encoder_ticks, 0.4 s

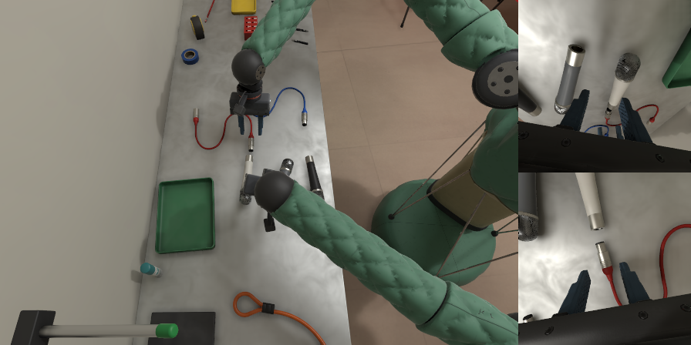R joints 43 111 -56 115 110 -60 -37, 512 -698 53, 22 19 -96, 65 -76 0, 44. L joints 91 -17 -90 67 107 -65 114, 628 -539 79, -21 -44 -87, 58 -78 25, 44. Torso joints 510. Camera 853 -292 855, -29 -32 -90, -70 71 -3
2534,3306,1415,3354,3296,1369,1628,44,3083,1858,1023,2815,3266,1305,3343,44,510

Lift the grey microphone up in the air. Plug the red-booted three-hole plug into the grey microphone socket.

2538,3311,1423,3354,3304,1358,1626,44,3157,1829,980,2927,3234,1265,3411,44,507
